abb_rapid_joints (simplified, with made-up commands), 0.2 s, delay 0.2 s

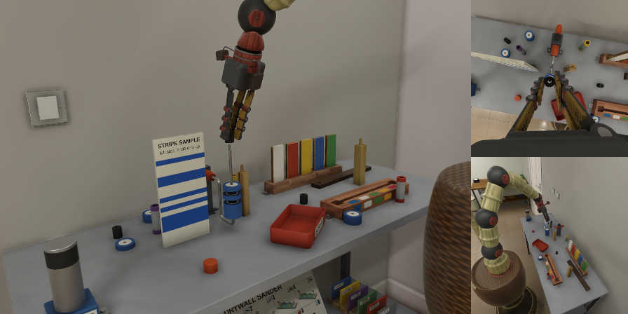R joints -32 13 17 101 -18 32 -139, 585 298 269, 35 3 -94, 9 -100 1, 22. Torso joints 295. Camera -116 905 442, 72 -64 -25, -67 -74 -4
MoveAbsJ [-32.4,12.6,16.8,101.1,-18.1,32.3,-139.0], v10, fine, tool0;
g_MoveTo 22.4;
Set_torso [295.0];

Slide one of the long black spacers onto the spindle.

MoveAbsJ [-32.4,13.0,17.1,101.0,-18.3,31.7,-138.7], v30, fine, tool0;
g_MoveTo 17.3;
